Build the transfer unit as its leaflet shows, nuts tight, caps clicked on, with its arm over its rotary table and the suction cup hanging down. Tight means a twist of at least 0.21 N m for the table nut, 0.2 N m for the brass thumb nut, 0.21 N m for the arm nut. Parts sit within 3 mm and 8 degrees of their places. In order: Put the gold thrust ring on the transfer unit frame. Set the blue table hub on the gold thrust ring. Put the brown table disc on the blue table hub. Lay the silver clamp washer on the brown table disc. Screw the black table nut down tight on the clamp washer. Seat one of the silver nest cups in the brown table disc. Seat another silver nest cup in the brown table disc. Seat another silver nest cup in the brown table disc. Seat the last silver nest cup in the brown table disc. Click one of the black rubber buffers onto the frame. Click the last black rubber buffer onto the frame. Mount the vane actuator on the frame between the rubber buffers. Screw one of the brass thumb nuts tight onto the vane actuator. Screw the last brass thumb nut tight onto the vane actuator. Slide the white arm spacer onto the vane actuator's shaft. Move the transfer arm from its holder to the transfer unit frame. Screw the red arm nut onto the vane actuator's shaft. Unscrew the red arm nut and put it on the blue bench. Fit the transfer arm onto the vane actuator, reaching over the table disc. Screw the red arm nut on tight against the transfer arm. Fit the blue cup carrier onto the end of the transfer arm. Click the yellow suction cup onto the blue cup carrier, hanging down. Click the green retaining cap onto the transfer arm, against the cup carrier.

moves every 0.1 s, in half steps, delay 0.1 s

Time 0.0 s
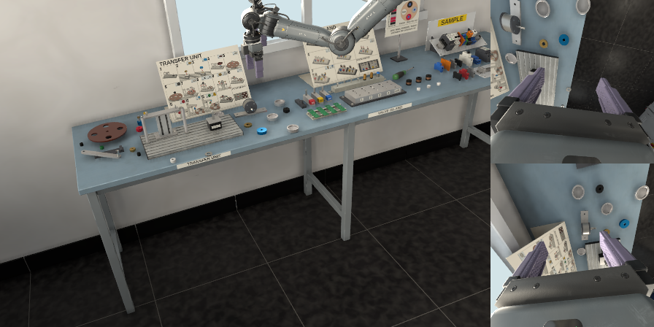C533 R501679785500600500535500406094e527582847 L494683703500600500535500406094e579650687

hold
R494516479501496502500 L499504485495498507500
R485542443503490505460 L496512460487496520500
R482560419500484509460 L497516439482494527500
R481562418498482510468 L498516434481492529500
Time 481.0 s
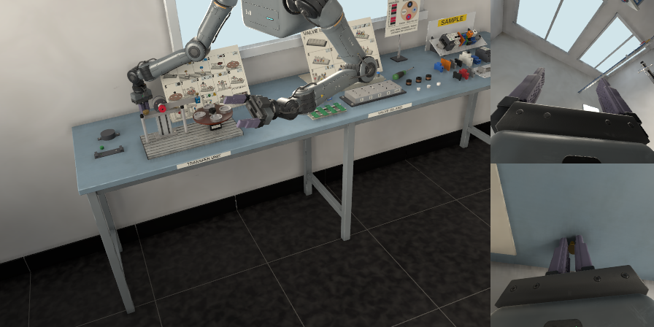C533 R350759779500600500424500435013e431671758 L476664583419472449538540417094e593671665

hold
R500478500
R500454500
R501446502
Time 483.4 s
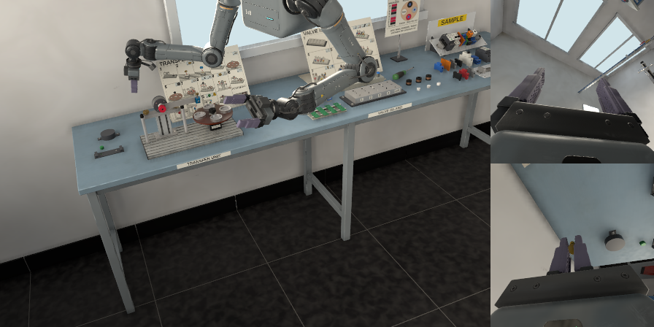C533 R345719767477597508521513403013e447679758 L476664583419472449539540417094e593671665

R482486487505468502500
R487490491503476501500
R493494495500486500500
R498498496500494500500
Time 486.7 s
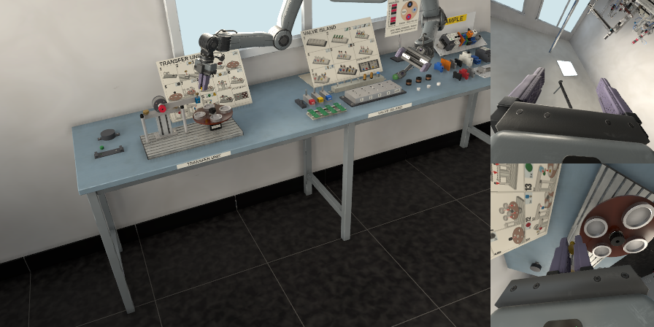C533 R433717751475597493579516441013e525678795 L639665661455473415575540447094e700671790

hold
hold
hold
hold
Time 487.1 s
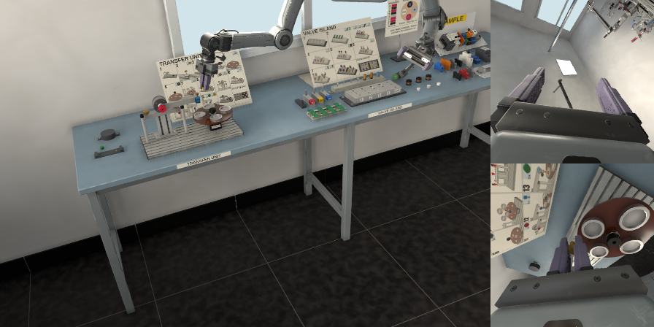C533 R433717750475597493579516441013e525678794 L639664661455472415575540447094e700671790

hold
hold
R513490498503486505500
R524482499505472511500
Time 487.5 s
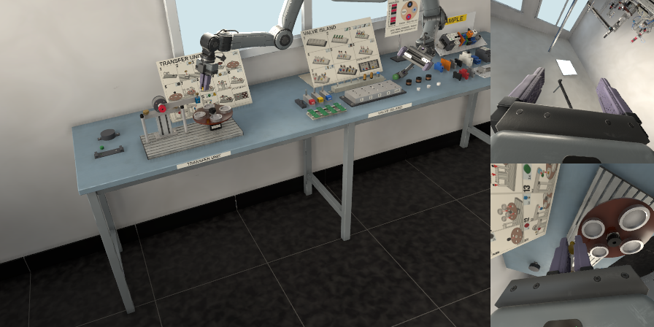C533 R434716750474596492581518444013e526679795 L639664661455472415575540447094e700671790

R529482499508468512500
R526480498507470510500
R523478497506470508500
R523478497506470508500
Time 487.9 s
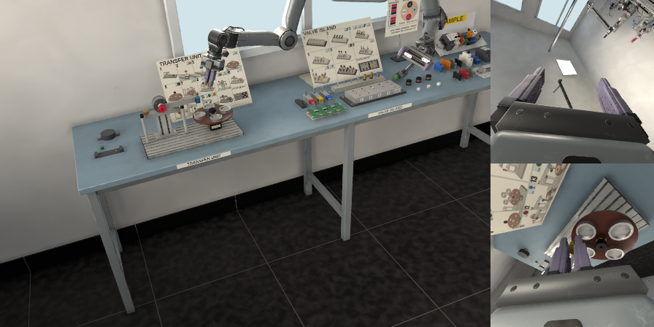C533 R440711750468594490590527466013e532681798 L639664661455472415575540447094e700671790

R523478497505470506500
R523476497507470505500
R523474497507468505500
R521474498508468503500
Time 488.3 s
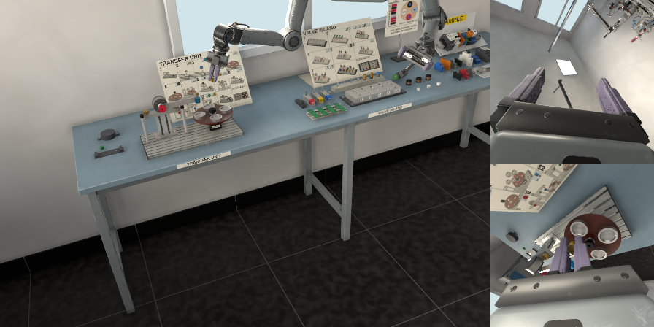C533 R445706749466593487594533490013e537682795 L639664661455472415575540447094e700671790

R519474497508468503500
R515472495506468504500
R513476496505468502500
R510480493507468501500
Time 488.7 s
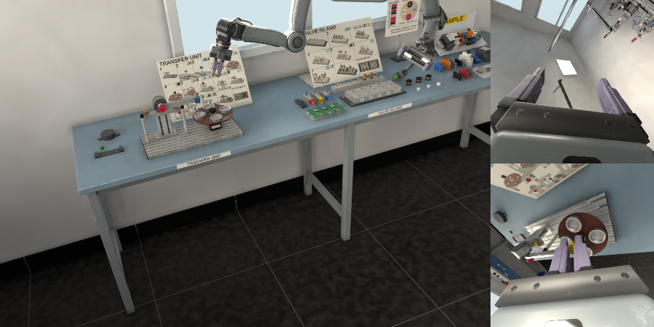C533 R449700749468593484593535515013e541681786 L639664661455472415575540448094e700671790

R507482492505468502500
R503486492504468503500
R500490491504468503500
R497494490504468503500
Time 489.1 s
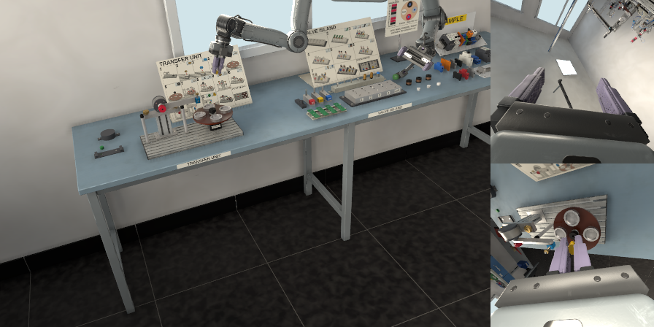C533 R450697747471593479585535538013e542679777 L639664661455472415575540448094e700671790

R492496488502468504500
R489500487502466504500
R486502485502466504500
R483504484502468504500
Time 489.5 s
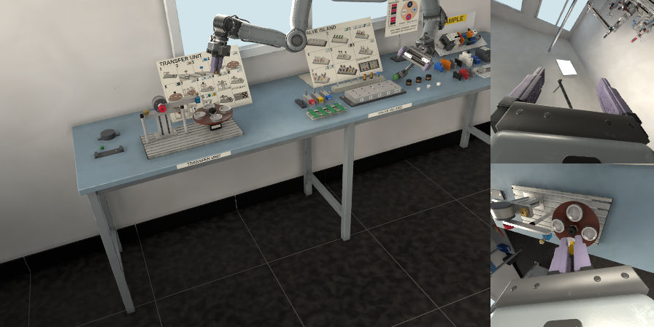C533 R447697744474593474572537559013e540676770 L639664661455472415575540447094e700671790

R481506485502468504500
R479506484502468504500
R478506482502468504500
R477508480504468503500
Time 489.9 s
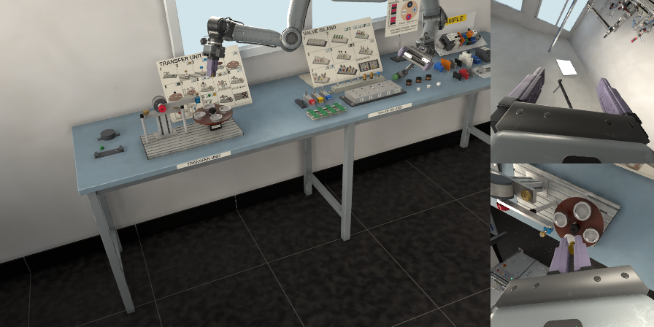C533 R443698740479593469554537575013e534672767 L639664661455472415575540447094e700671790

R476508478505468502500
R476506478505468502500
R476506478505468502500
R475506477505468502500
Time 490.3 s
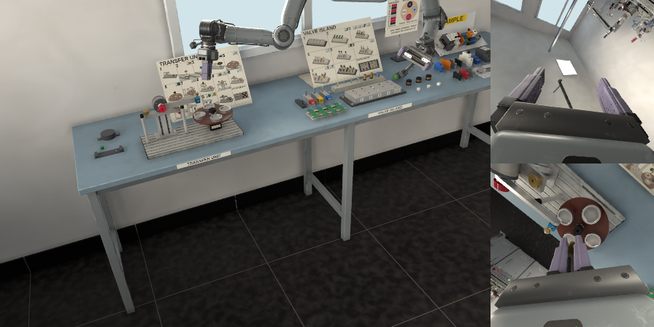C533 R437700735486594469533534588013e524668767 L639664661455472415575540447094e700671790

R475504477507468501500
R477502476509468500500
R479500477511468499500
R479498477512470501500
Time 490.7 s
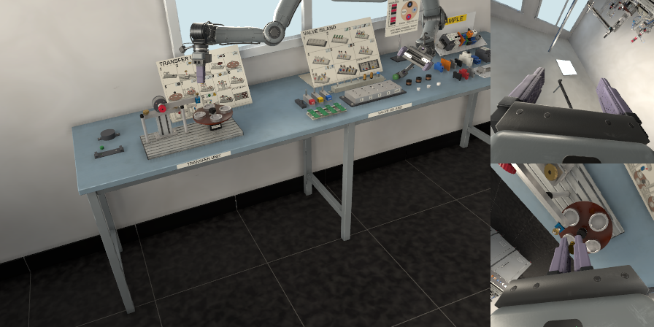C533 R432701730493596473510528596013e514663768 L639664661455472415575540447094e700671790

R481496476512470501500
R484494477513470500500
R487490478515472499500
R489490479516472501500
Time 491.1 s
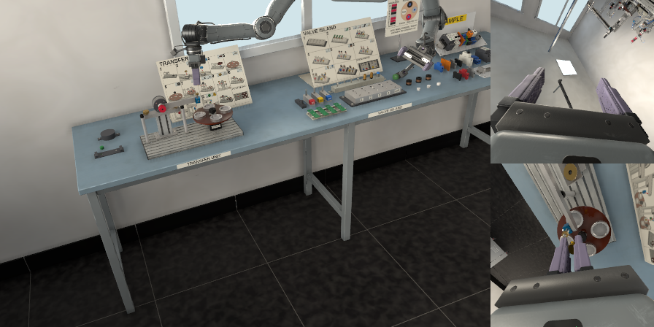C533 R429699725499598482488517598013e503656770 L639664661455472415575540447094e700671790

R492488479518472500500
R495488480518474500500
R496492482516478501500
R500500487514482502500
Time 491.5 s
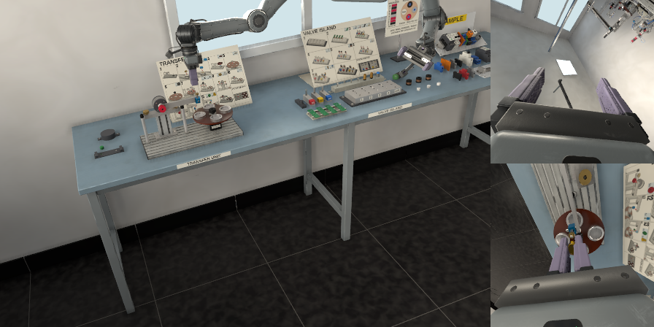C533 R427697721500600496469504595013e496647769 L639664661455472415575540447094e700671790

R501508493510490502500
R499510498
R501508502
hold
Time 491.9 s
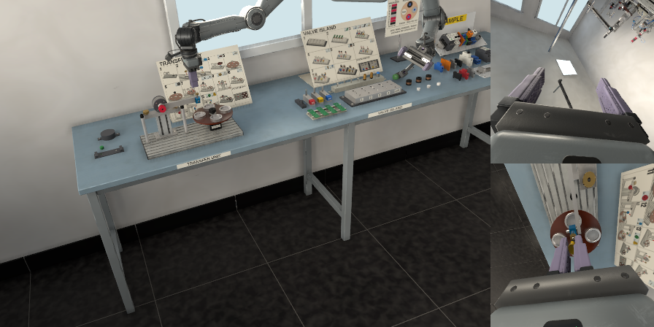C533 R427699720500600500465500594013e495646769 L639664661455472415575540447094e700671790

hold
hold
R499514498499500498500
R502530499
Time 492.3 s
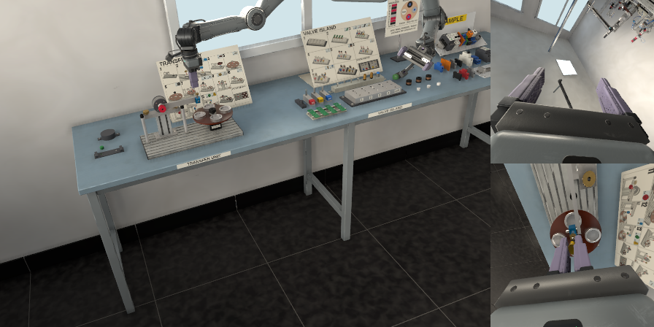C533 R427700720500600500465500594013e494646770 L639664661455472415575540447094e700671790

R503530501
R500522500
R498514501
R500510500
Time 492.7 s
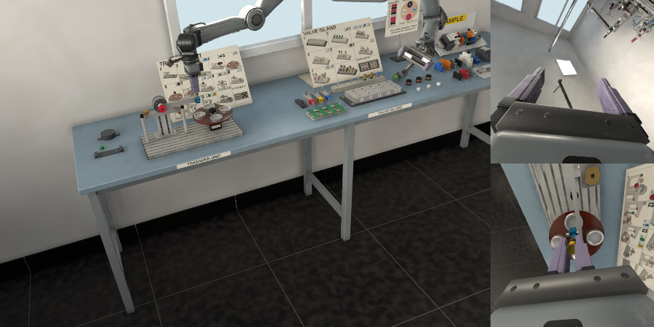C533 R428705720501600500465500594017e494646771 L639664661455472415575540447094e700671790

R500508500
hold
hold
hold
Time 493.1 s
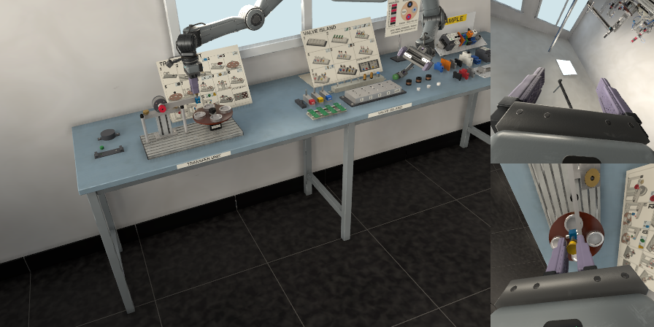C533 R427706720500600500465501594019e494646771 L639664661455472415575540447094e700671790

R504494500
R504482500
R500472500
R498470501
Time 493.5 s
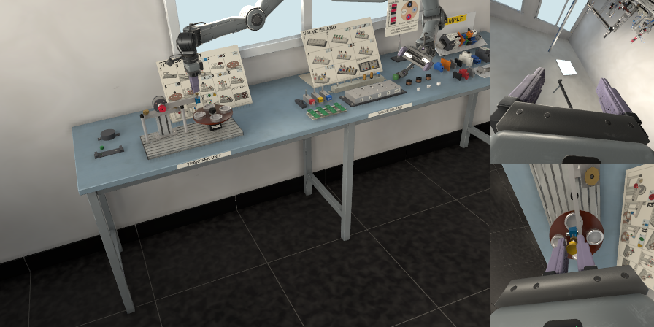C533 R428702720500600500465500594020e494646770 L639664661455472415575540447094e700671790

R500478500
R502488499
hold
R500498500
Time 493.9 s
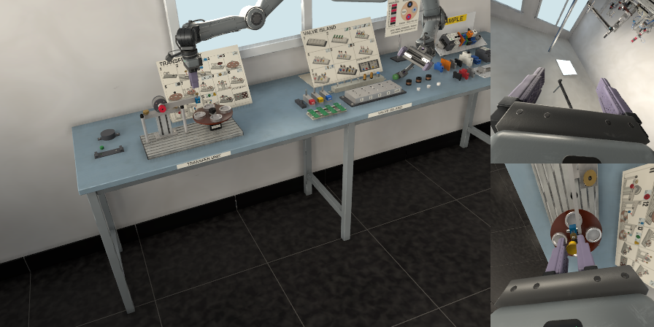C533 R428699720500600500465500594020e495645769 L639664661455472415575540447094e700671790

hold
hold
R500518500
R498532501
R499530503501500502500
